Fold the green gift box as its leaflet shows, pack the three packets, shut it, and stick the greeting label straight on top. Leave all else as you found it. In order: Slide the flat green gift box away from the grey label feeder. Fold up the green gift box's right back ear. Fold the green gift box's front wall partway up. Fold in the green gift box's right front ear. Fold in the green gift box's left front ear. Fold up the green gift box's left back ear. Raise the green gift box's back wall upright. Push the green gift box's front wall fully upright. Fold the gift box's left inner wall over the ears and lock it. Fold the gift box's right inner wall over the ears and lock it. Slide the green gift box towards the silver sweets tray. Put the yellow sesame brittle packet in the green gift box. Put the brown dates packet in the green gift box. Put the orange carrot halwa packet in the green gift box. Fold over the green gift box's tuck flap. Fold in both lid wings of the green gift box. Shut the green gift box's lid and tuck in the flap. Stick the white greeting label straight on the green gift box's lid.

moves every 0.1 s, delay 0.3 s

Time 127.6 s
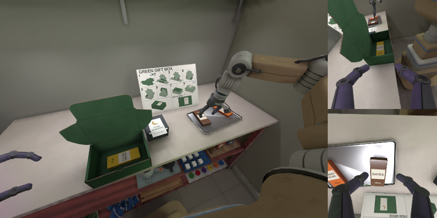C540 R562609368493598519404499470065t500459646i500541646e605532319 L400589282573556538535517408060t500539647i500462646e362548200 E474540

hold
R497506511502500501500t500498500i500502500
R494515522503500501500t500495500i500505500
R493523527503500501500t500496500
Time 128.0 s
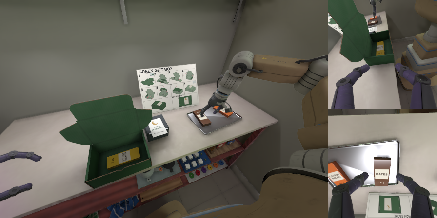C540 R563609368494598520404500471065t500459646i500541646e605532319 L401589282573556538535517408060t500539647i500462646e362548200 E474540

R493527525504500501500i500503500
R496527516
R498523505
R500518500
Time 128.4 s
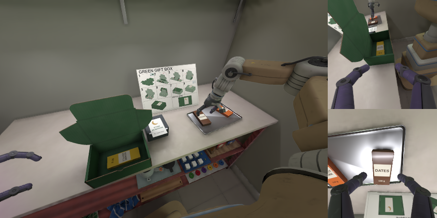C540 R560618378493597523404500472073t500455646i500545646e599535323 L401589282573556538535517408060t500539647i500462646e362548200 E474540

R500513499
R500507498
hold
hold
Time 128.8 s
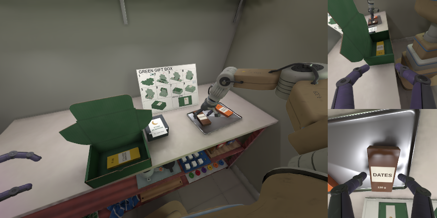C540 R560627380493597525404500472073t500455646i500545646e598539325 L401589282573556538535518408060t500539647i500462646e362548200 E474540

hold
Rt500506500i500494500
Rt500512500i500488500
Rt500512500i500488500
Rt500502500i500497500
